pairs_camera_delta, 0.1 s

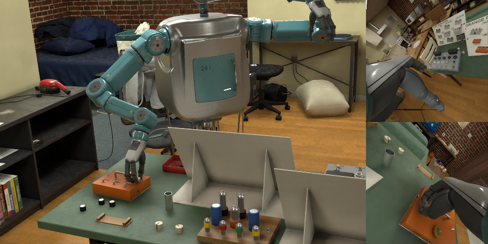R -167 204 1821, 5 95 31, -51 29 -81, 17, tips 16 30 124, 24 62 126, 6 63 126. L 533 -336 1951, 6 95 31, -41 -26 88, 96, tips 15 12 123, 21 -106 124, 4 -106 125. Base. Camera 807, -6 -95 -31

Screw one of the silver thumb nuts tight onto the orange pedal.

R: position x=-1 y=-6 z=-1 rotation rx=-0.1 ry=-3.2 rz=-1.0 grip=+1 thumb thumb_x=+0 thumb_y=-2 thumb_z=+0 index index_x=-1 index_y=+1 index_z=+0 middle middle_x=+0 middle_y=+1 middle_z=+0 | L: position x=+0 y=+0 z=+1 | base forward=+0 left=+0 turn_left=+0.0
